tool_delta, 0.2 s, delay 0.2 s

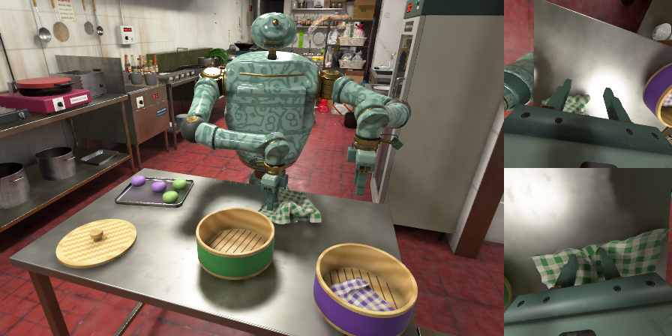R 79 541 889, 0 100 0, 40 0 92, 40. L 321 413 784, 0 100 0, -23 1 -97, 60. Base. Camera 554, 1 42 91, 100 -1 0

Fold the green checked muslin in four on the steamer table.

R498499503500500501484 L500501500 B500500500
